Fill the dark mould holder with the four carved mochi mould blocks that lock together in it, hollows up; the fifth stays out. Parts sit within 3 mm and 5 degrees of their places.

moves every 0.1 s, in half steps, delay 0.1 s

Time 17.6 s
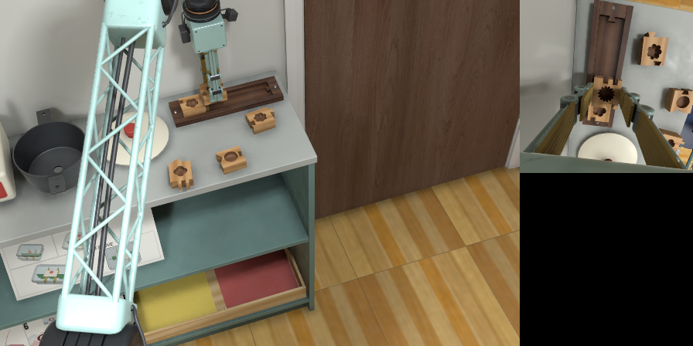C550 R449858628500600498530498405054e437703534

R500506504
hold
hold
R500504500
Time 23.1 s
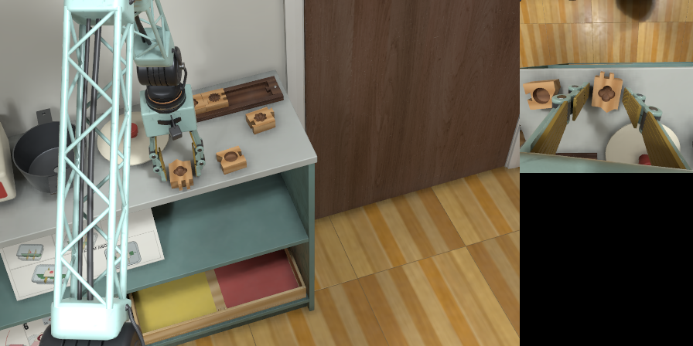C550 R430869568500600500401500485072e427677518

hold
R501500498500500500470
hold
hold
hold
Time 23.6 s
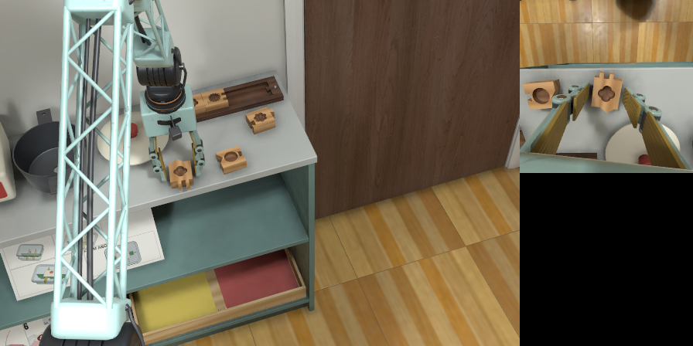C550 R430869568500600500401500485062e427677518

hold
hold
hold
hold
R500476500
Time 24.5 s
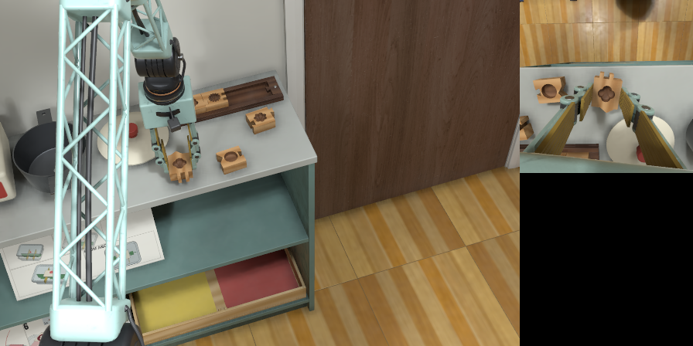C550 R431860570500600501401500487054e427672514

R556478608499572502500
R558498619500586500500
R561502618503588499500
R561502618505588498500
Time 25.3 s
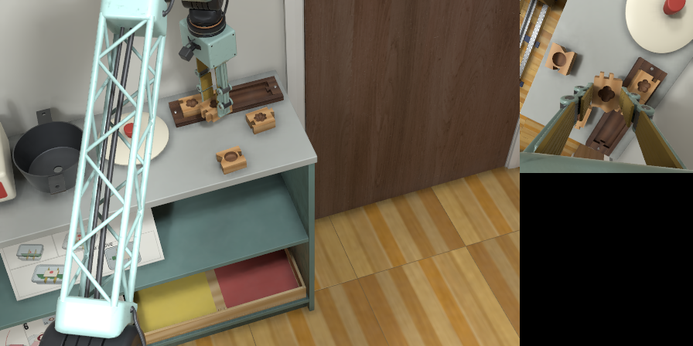C550 R455854616499600498450502586054e442697529

R548516595505536498500
R533524566507516498500
R520526539
R508520518
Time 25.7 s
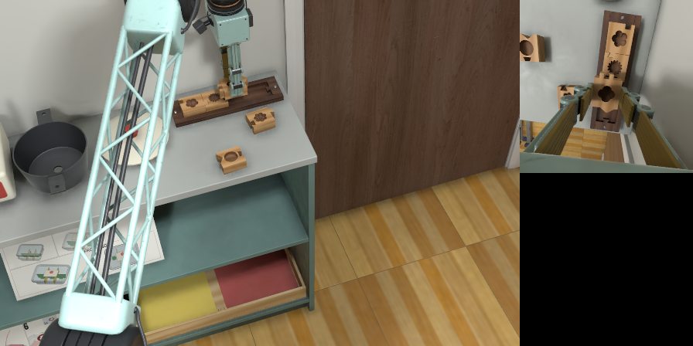C550 R464857633499600498471502596054e446711536

hold
hold
hold
R498504499
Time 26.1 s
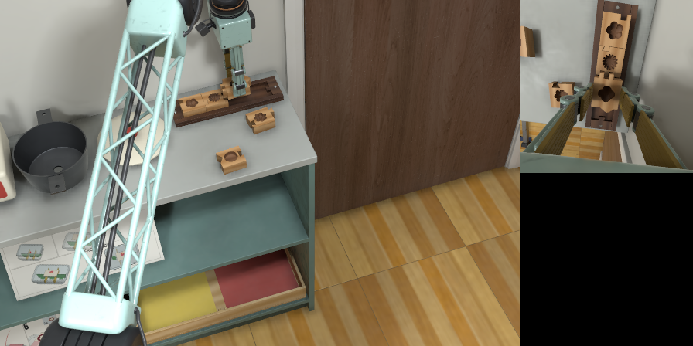C550 R464859634500600500471500596054e446711536

R499506502
R499510502
R500514500
R500520500
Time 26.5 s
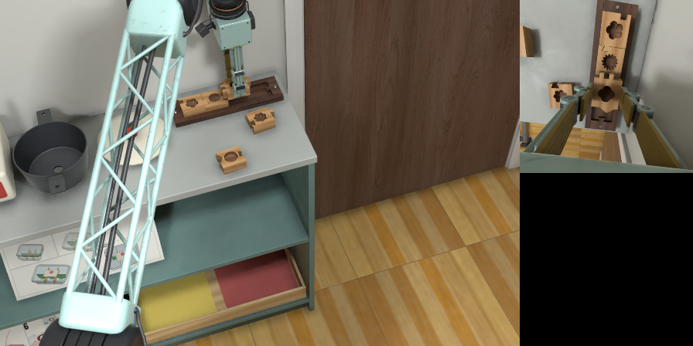C550 R464860634500600500471500596054e446712536

R500522500
R500522500
R500520500
R500518500
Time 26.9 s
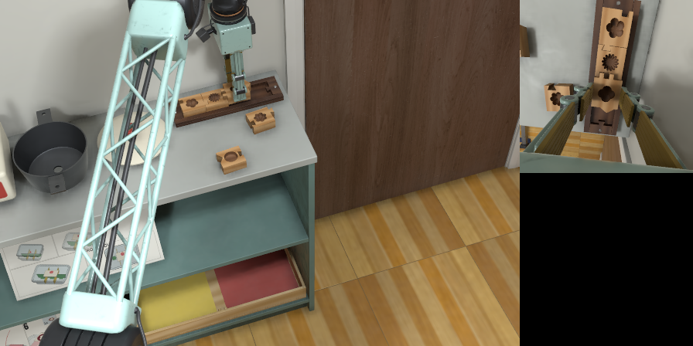C550 R464865634500600500471500596054e447715537

R500514500
hold
hold
R500502500500500500518
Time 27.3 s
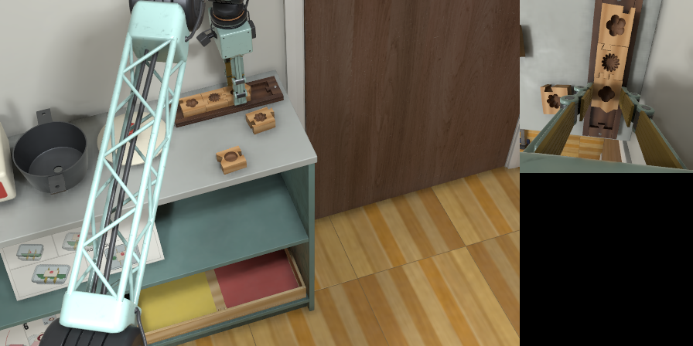C550 R464867634500600500471500596054e447716538

hold
hold
hold
hold
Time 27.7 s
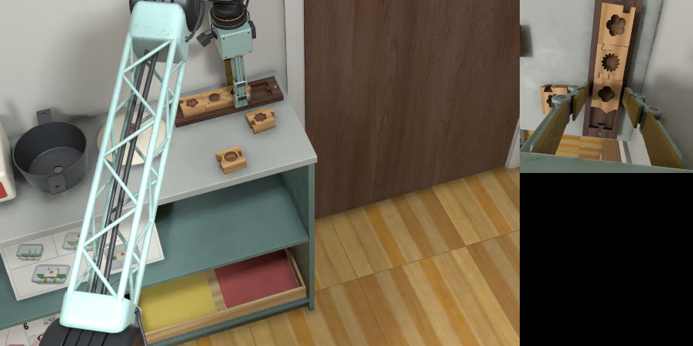C550 R464867634500600500471500596072e447716538

hold
R499472497
R500444489
R498426454500498500500
R497438416
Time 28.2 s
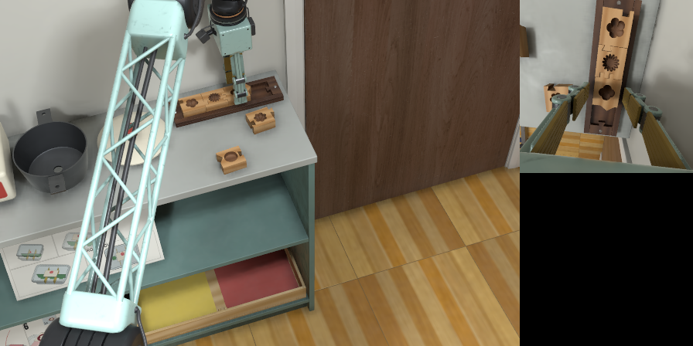C550 R464862633500600501471499596072e446712536

R495460381498496499500
R494480366497494501500
R492496359496492500500
R495502357496494500500
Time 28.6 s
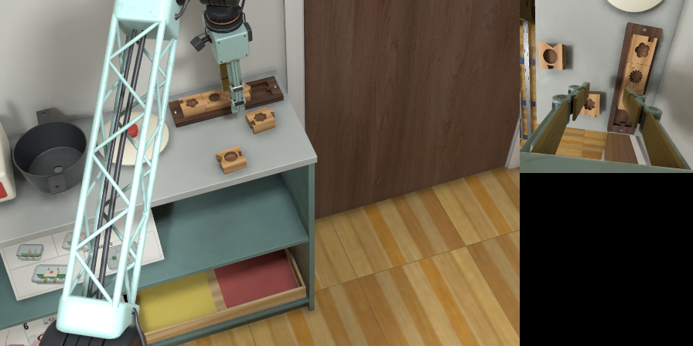C550 R463853612500600502468498595072e446689524

R494506366494494500500
R494518378493494502500
R495530415
R497534450
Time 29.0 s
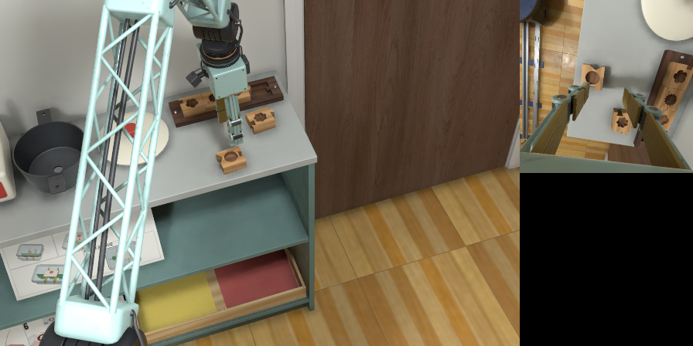C550 R461855582500600503463497593072e447674513

R499526480
R501512492
hold
hold
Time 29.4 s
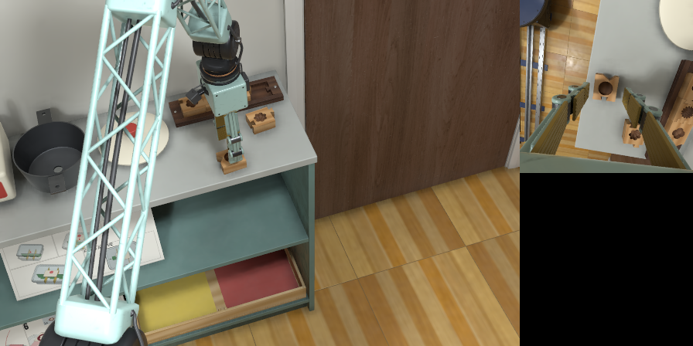C550 R461859578500600501463499593072e447676514

R499500502
hold
R499500502
R499500502
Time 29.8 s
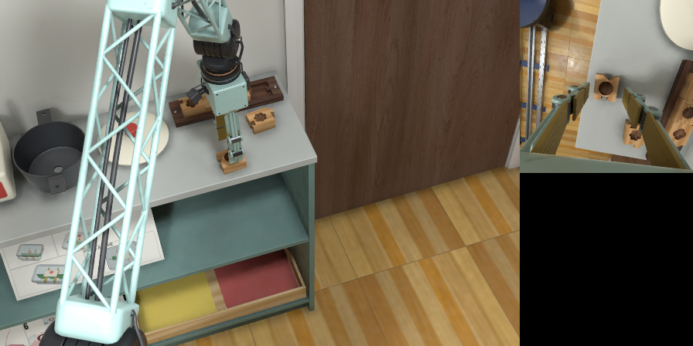C550 R461859578500600500463500593072e447676515

hold
hold
hold
R501522498
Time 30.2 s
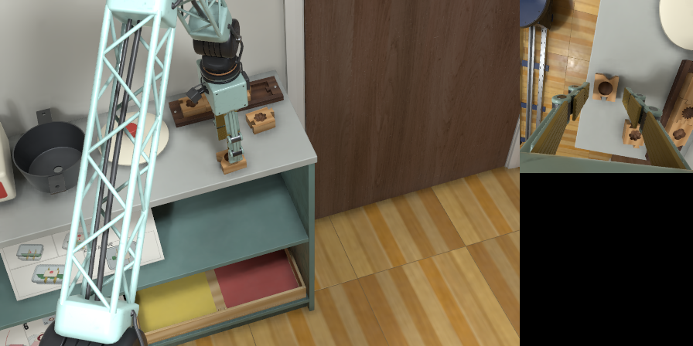C550 R461859579500600500463500593072e447676515

R501542498
R500550500
R500538500
R500522500
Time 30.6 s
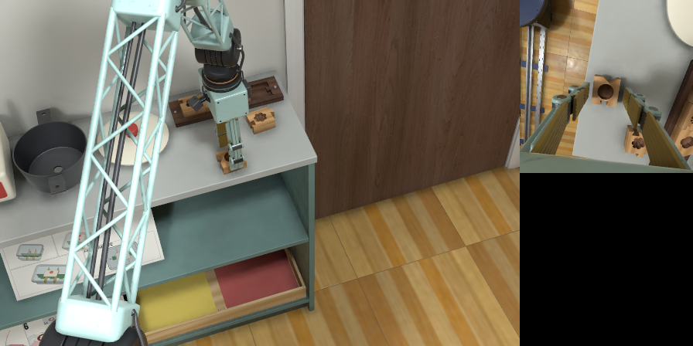C550 R461867578500600500463500593072e448681518

R500512500
hold
hold
hold
R500500500500500500470
